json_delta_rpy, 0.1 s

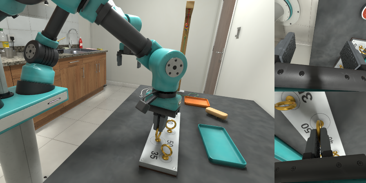R 739 -67 79, 0 0 -100, -97 23 0, 6. L 519 262 200, 0 0 -100, 100 0 0, 94. Camera 773 -498 331, -24 91 -33, 96 28 6

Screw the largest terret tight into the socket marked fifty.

{"right": {"rotation": {"roll": 0.0, "pitch": 0.0, "yaw": -11.1}, "grip": 0.30}}
